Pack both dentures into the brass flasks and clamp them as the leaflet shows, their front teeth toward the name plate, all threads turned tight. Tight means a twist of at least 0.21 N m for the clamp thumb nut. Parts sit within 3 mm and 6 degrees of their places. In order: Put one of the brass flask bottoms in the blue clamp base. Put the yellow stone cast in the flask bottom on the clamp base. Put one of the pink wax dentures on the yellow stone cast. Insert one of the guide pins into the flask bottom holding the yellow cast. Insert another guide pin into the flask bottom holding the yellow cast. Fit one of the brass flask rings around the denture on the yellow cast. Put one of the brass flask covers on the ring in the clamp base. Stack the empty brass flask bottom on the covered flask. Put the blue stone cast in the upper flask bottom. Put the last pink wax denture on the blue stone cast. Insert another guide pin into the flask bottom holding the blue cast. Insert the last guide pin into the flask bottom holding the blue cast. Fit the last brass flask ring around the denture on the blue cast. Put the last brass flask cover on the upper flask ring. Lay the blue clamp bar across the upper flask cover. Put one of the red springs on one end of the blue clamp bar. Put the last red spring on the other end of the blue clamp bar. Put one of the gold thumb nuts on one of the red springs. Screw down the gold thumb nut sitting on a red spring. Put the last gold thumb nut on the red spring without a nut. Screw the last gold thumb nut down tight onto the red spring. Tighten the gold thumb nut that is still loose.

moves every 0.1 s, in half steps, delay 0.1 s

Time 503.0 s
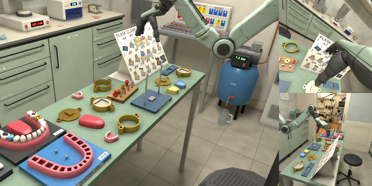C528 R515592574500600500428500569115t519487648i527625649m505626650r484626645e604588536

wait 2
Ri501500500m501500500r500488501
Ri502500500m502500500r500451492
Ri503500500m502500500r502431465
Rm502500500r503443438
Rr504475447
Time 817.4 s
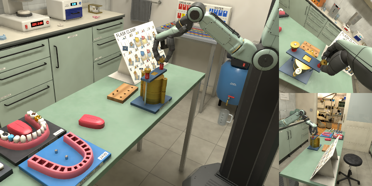C528 R533606534500600500416500554020t519535648i531574650m508574650r487551568e636586500

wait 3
Rt502511497i499493498m500496498
Rt500501500i500499500m500499500
Rt500499500i500501500m500501500
hold
Rt500499500i500501500m500501500
Rm500501500
Rt500496500i500504500m500504500
Rt501493500i499511500m500511500r500498505
Rt501491500i499512500m500512500r500499506
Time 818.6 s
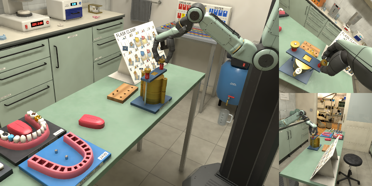C528 R533607534500600499416500554027t519531649i532577650m508577650r487551568e636586500

Rt501495500i499507500m500507500r500499506
Rt500499500r500499506
Rr500499506
Rr500499504
hold
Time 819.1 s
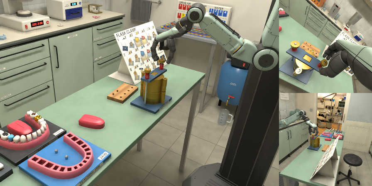C528 R533607534500600499416500554045t519524649i530588650m508588650r487549578e636586500

R499502501
R496508501
R494510503
R496506501
hold
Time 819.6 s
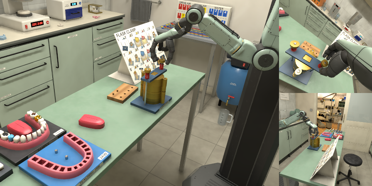C528 R532608535500600499416500554044t519525649i530588650m508588650r487548579e636586500

hold
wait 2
R497498503
R490496504
R478496496
R468498488
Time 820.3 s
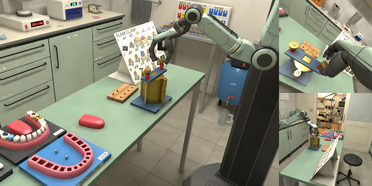C528 R530608535500600499416500554045t519524649i530588650m508588650r487548579e635586501

R463500495
R463500509
R469500525t500506500
R481500539t499507499
R500500543t497506499
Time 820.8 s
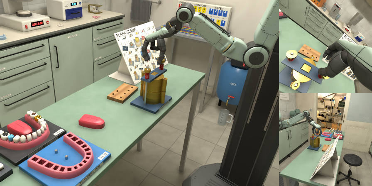C528 R522608536500600499416500554046t523523649i530588650m508588650r487548579e626585503

R520500541t493505499
R537500526501500499500t492500500
R546502507t492495500
R543504488t495492501
R534504472t498490501
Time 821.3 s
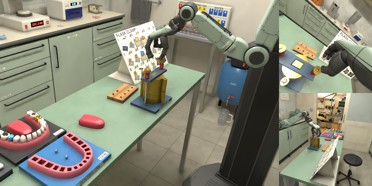C528 R528607543500600500416500554037t516532647i530588650m508588650r487548579e629585504

R515502463t501492501
R498502462t504494501
R482502468t505497501
R470500479t505499501
R465500494t503501500
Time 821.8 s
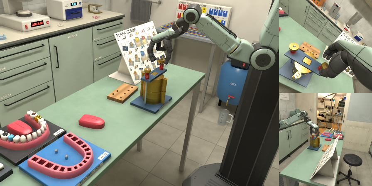C528 R528608534500600500416500554049t518520649i530588650m508588650r487548579e633586501

R465500509t502503500
R472500525t501505499
R482500537t499506499
R502498541t497507499
R522500539t494506499
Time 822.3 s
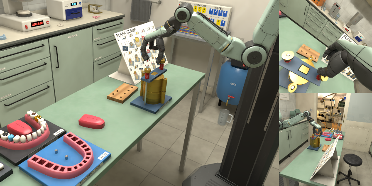C528 R521608538500600500416500554046t527523649i530588650m508588650r487548579e625584503

R537502526t490502500
R546504510t490496500
R546504488t492491501
R536504471t496488502
R518502463t500489502
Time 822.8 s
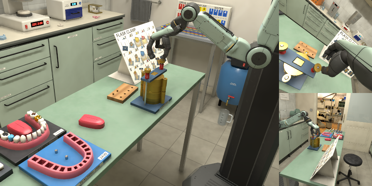C528 R530608542500600500416500554040t514529648i530588650m508588650r487548579e630585503

R501502462t503493501
R482502468t504497500
R470500479t504501500
R466500495t503503500
R465500509t502505500
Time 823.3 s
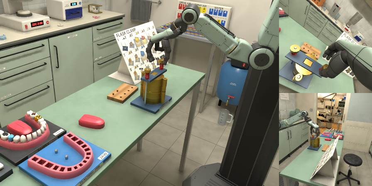C528 R527608533500600500416500554050t518519649i530588650m508588650r487548579e631585501

R470500524t501507500
R480500537t499509499
R500500543t497508499
R520500541t494506499
R537500526t493501500
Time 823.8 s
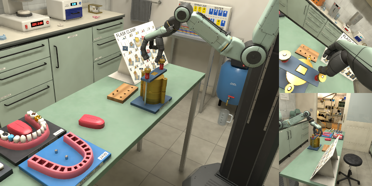C528 R521608540500600500416500554039t525530648i530588650m508588650r487548579e625584504

R548502508t493496500
R544504490t494492501
R534504472t497489501
R516504461t501489501
R501502459t504491501
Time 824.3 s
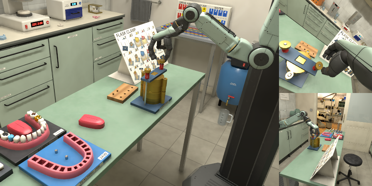C528 R530608541500600500416500554040t514529648i530588650m508588650r487548579e632586502

R483500467t506495501
R470502479
R463502495t503502500
R465500509t502504500
R473498524t501506500
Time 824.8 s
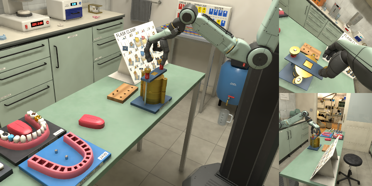C528 R524608534500600500416500554050t520519649i530588650m508588650r487548579e630585502

R484498536t499507500
R502500541t496508499
R520502541t493506499
R537502526t491501499
R546504510t491496500
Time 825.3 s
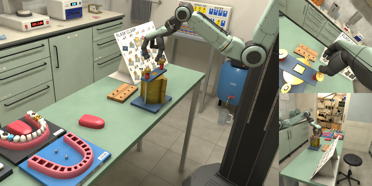C528 R523608542500600500416500554037t523532648i530588650m508588650r487548579e625584504

R546504488t494491501
R536502471t497489501
R516502461t500491501
R499502460t503494501
R483502469t504497501
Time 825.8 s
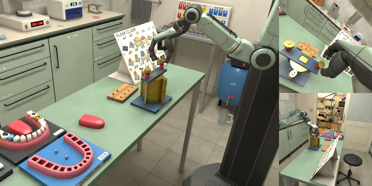C528 R531608537500600500416500554046t514523648i530588650m508588650r487548579e634586501

R471500480t504499501
R463500495t503502500
R463500509t503504500
R472500525t501506499
R482498537t500508499
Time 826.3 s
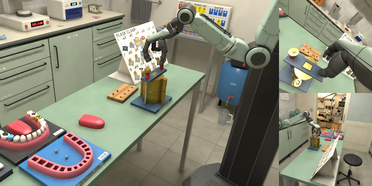C528 R523609535500600500416500554051t522518649i530588650m508588650r487548579e628585502

R502500541t497508499
R522500539t494507499
R537500526t491502500
R546504510t491496500
R544504490t493492501
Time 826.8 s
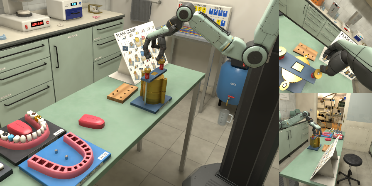C528 R525608543500600500416500554034t520535647i530588650m508588650r487548579e627585504

R534504472t497489501
R516502461t500490501
R505502461t503492501
R504500472t505496501
R509500486t505500501
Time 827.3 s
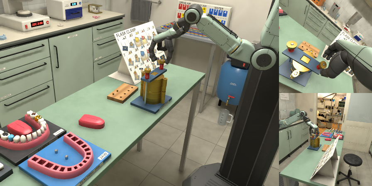C528 R531608536500600500416500554048t516521648i530588650m508588650r487548579e634586501

R509498495t503503500
hold
hold
Rt500501500
Rt500501500
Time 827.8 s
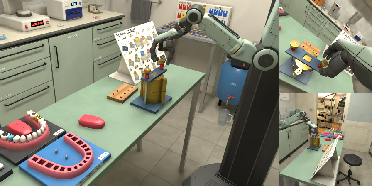C528 R532608534500600500416500554045t519524649i530588650m508588650r487548579e636586500

hold
hold
R497502503
R490502504
R478502496
R467500490
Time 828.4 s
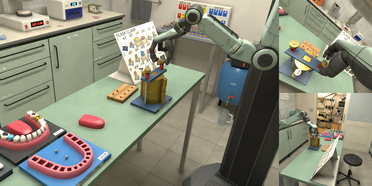C528 R531608535500600500416500554045t519524649i530588650m508588650r487548579e635586501

R462500496
R461498508t501504500
R470500524t500506500
R481500539t499507499
R500500543t496506499
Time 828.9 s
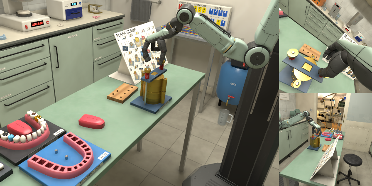C528 R522609535500600500416500554048t523521649i530588650m508588650r487548579e626585503

R520500541t493505499
R537502526t492500500
R546504507t492495500
R542504487t495492501
R533502471t498490501
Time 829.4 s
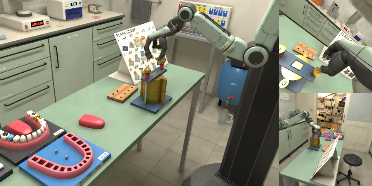C528 R527608543500600500416500554036t517533647i530588650m508588650r487548579e629585503

R516500464t501492501
R501502462t504493501
R482502468t505497501
R472502477
R465500494t503502500
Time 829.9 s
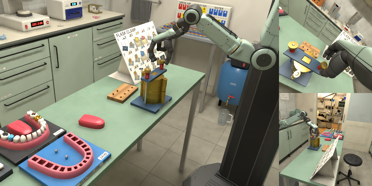C528 R529609535500600500416500554049t517520649i530588650m508588650r487548579e633586501

R463498509t503503500
R470500524t502506500
R482500537t500507499
R502500541t497508499
R520500541t493506499
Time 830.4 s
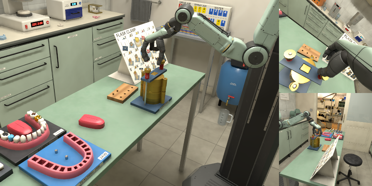C528 R521609537500600500416500554048t526521649i530588650m508588650r487548579e625584503

R538502528t491501500
R549504510t490495500
R551504492t493490501
R544502474t496488501
R523498460t499491501
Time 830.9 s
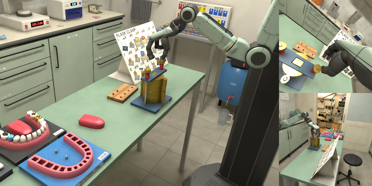C528 R529609543500600500416500554039t516530648i530588650m508588650r487548579e631585502

R504496456t503498501
R497498473
R498500491t503502500
Rt502501500
hold
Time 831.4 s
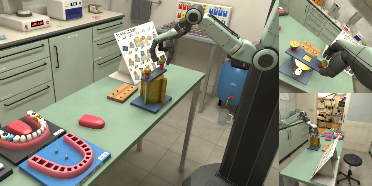C528 R532608534500600500416500554045t518524649i530588650m508588650r487548579e636586500

hold
R504500499t500504500i500495500m500496500
R506500497500498500500t500503500i500498500m500499500
Rt501509499i500495499m500496499r500500499
R501500499500494500500t500502500i500498500m500498500r500500501
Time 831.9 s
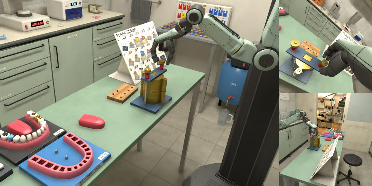C528 R533608534500600500416500553040t519527649i530585650m508586650r487548579e636586500

R501500499500474500500t500504499i500497499r500501500
R500500500500454500500t500509498i500494499m500495499r500501497
R501500501500442500500t500499500i501500500m500499500r500500501
R501500501499436501500r500499501
R499500501499434501500t499494501i500503501
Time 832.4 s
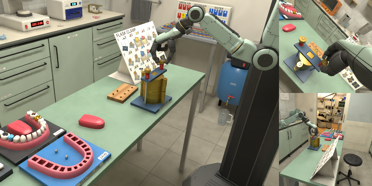C528 R533608534500600500403500525027t520534648i531580649m508581649r487549578e636586501

R499500501500432500500t499498500
R500500500499428499500
R500500500499424499500
R500500500500418500500
R500500500499420499500
